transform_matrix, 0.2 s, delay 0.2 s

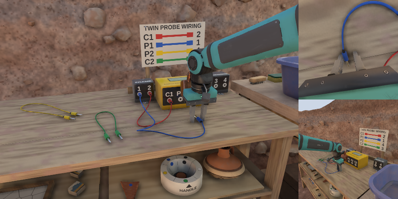R 430 208 14, 12 4 -99, -29 96 0, 31. Camera -267 306 355, 93 11 -35, 10 -99 -5
matrix: -0.949 -0.290 0.123 0.430 -0.288 0.957 0.035 0.208 -0.128 -0.002 -0.992 0.014; gripper: 0.031

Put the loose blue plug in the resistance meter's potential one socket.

matrix: -0.938 -0.290 0.187 0.427 -0.286 0.957 0.051 0.206 -0.194 -0.005 -0.981 0.015; gripper: 0.000
